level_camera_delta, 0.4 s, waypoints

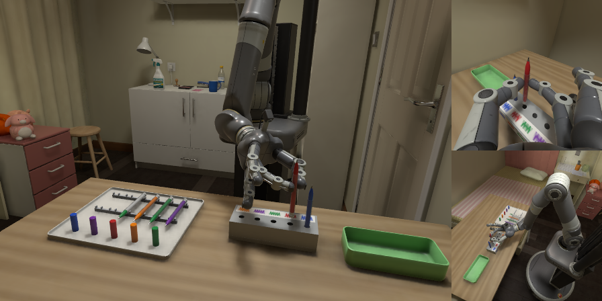R 145 263 580, 43 25 -87, -90 -1 -44, 7, tips 0 -17 176, 30 96 176, 0 13 178, -30 104 173. Camera 406, 1 32 95, 100 -2 0

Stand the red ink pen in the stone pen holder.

R500517500500500501493t500505498i500500500m500491497r500505497
